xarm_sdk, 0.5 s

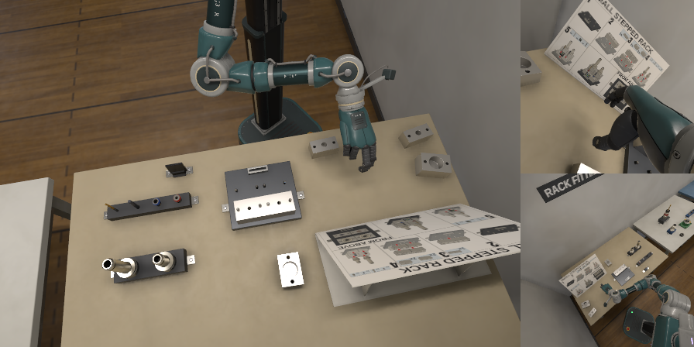R 493 -159 120, 17 -7 -98, 90 -39 18, 71, tips 15 4 124, 24 90 126, 6 90 126, -10 40 66, -22 40 59. Base. Camera 630 -553 869, -32 20 -93, 63 78 -5
arm.set_servo_cartesian([493.4, -158.6, 120.0, 169.4, 0.0, 66.4])
arm.set_gripper_position(629)
arm.move_thumb(15.1, 3.9, 124.4)
arm.move_index(24.0, 89.7, 125.6)
arm.move_middle(6.2, 90.4, 125.5)
arm.move_ring(-9.7, 40.1, 66.0)
arm.move_little(-21.6, 39.5, 59.1)
base.move(0.0, 0.0, 0.0)

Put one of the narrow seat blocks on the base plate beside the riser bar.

arm.set_servo_cartesian([520.3, -34.2, 113.9, 163.8, -0.1, 69.6])
arm.set_gripper_position(623)
arm.move_thumb(14.9, 3.6, 124.5)
arm.move_index(23.9, 89.8, 125.5)
arm.move_middle(6.2, 90.5, 125.5)
arm.move_ring(-9.7, 40.1, 66.1)
arm.move_little(-21.4, 39.5, 59.1)
base.move(0.1, 0.0, 0.0)
